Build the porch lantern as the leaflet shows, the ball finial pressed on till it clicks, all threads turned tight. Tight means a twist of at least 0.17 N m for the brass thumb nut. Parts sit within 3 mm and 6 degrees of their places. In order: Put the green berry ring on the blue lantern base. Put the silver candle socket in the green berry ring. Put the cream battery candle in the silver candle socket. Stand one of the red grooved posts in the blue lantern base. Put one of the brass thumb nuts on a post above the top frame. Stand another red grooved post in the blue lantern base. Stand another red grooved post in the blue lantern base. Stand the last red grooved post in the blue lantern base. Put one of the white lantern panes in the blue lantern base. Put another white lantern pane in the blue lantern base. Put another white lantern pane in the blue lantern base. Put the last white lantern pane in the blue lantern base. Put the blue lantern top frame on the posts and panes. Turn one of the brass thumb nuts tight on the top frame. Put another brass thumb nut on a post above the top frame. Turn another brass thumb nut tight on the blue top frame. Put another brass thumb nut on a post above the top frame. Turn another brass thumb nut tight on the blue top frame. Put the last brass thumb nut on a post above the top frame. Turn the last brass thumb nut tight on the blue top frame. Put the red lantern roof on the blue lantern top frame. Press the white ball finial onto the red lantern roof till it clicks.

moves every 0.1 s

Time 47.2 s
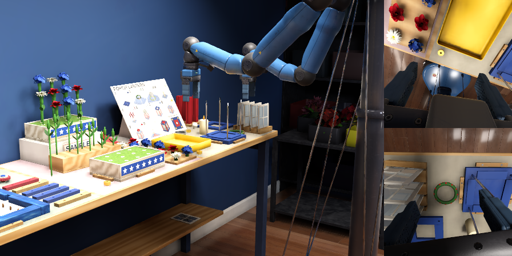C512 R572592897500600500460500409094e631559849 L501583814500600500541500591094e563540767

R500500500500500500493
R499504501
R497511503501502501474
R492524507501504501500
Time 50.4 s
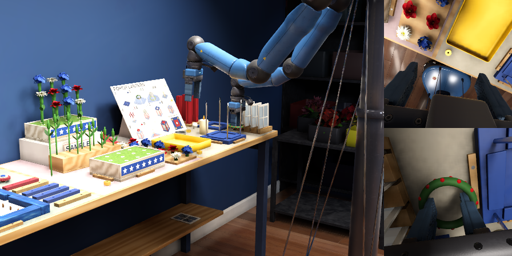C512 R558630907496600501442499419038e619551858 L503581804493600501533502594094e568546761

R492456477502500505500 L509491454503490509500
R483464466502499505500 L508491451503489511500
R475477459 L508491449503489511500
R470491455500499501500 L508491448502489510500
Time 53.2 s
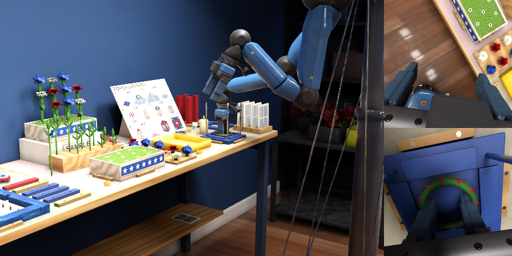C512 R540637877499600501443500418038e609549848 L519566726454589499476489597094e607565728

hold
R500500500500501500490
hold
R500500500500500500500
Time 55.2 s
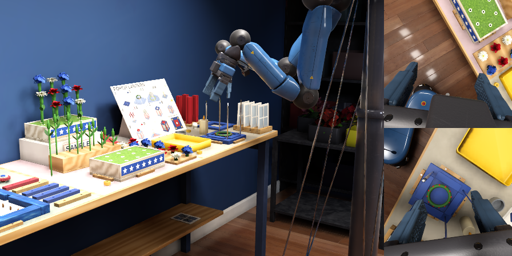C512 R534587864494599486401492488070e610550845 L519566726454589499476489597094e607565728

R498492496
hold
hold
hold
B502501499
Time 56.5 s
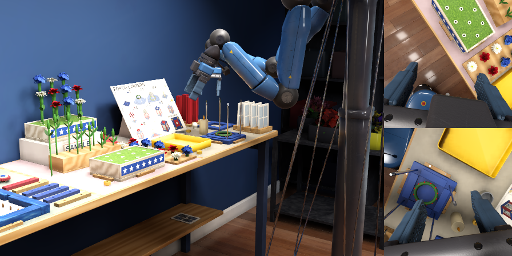C512 R521586870493599485400492495070e596550848 L498566733454589501481489598094e589565731

B533514486
B534514486
B535515485
B535515485
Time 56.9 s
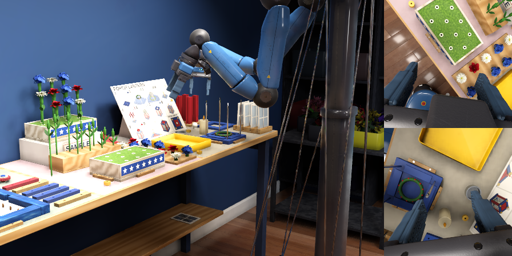C512 R510586876493599486400493499070e583550851 L482566740454589503485489598094e571565734

B535515485
B535514485
B534514485
B532514486
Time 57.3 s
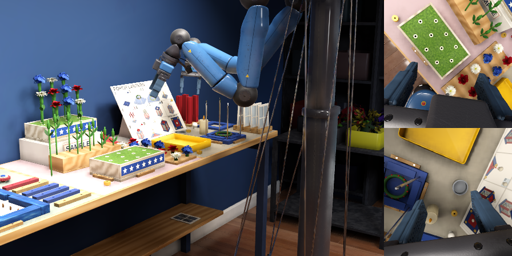C512 R497586884492599486400493504070e571550854 L462566749454589505490489599094e552565739

B530513487
B528512488
B525510490
B521509491
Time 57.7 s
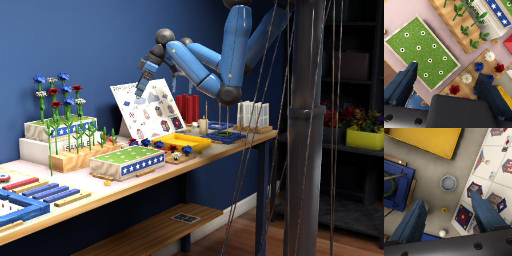C512 R487586889492599486401493508070e560550858 L448567756454589507494489599094e538565743

B517508492
B514506494
B510504496
B506502498
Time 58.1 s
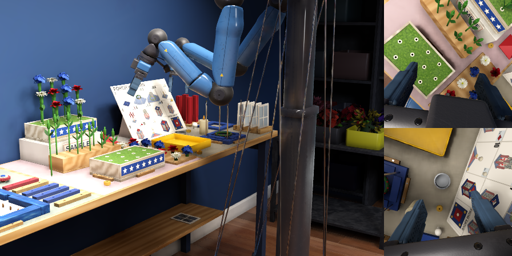C512 R484586892492599487401493509070e555550860 L442567760455589508495489599094e530565745

hold
hold
hold
hold
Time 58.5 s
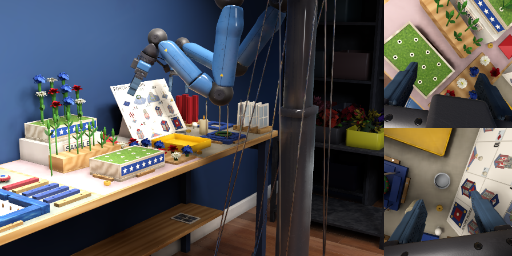C512 R484586892491599487401493509070e554550860 L442566760454589508495489599094e530565745

hold
hold
R500506500501496500500
R501513500502492500500
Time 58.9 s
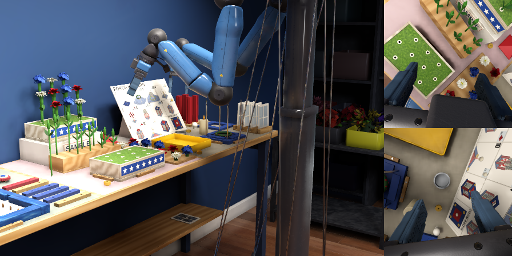C512 R484588892492599487400493505070e555550860 L442566760454589508495489599094e530565745

R502520499503487501500
R502526498503482501500
R502534498504477500500
R502540499505474500500
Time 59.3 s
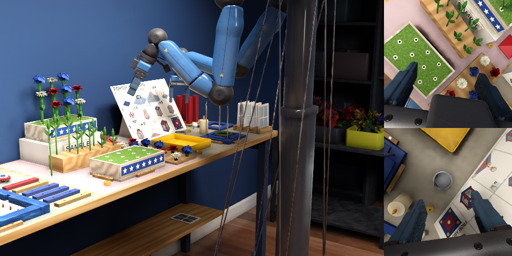C512 R485601892495599491404492475070e556551858 L442566760454589508495489599094e530565745

R502543499505472500500
R502544499506471500500
R502542498505472500500
R503539498504474499500
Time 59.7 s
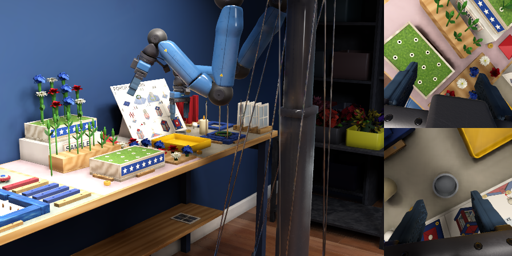C512 R485620891498600496423496436070e557552855 L442566760454589508495489599094e530565745

R502532499504478499500
R501525499503482500500
R501518500502487500500
R501511500501492499500
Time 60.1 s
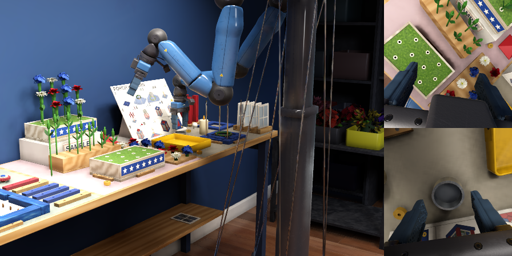C512 R486631891500600500441500419070e555551855 L442566760454589508495489599094e530565745

R500505500
hold
hold
hold
hold
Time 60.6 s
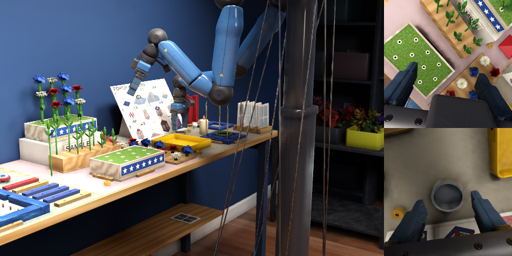C512 R486632891500600500442500418070e554551855 L442566760454589508495489599094e530565745

R501506499500500501500
R501512499
R501513500
R500510501500500500479
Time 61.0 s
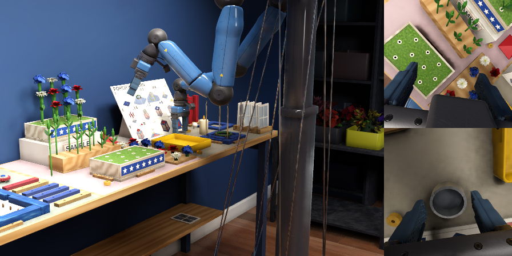C512 R486636891500600500442500418070e554550856 L442566760454589508495489599094e530565745

R500506500
hold
R500500500
hold
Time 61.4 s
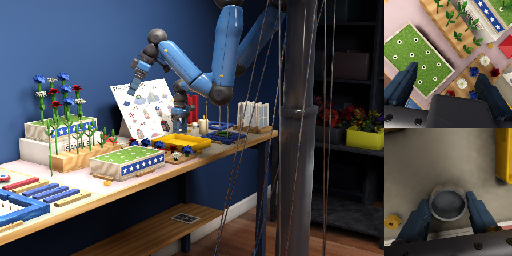C512 R486638891500600500442500418056e553550856 L442566760454589508495489599094e530565745

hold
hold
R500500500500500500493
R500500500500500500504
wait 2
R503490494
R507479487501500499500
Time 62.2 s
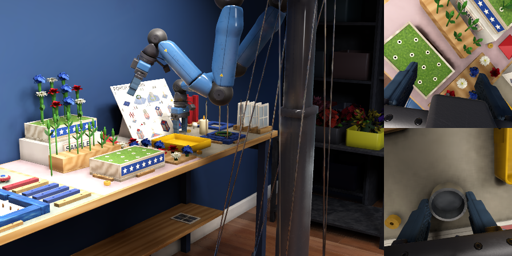C512 R487636890500600500442500418056e554551855 L442566760454589508495489599094e530565745

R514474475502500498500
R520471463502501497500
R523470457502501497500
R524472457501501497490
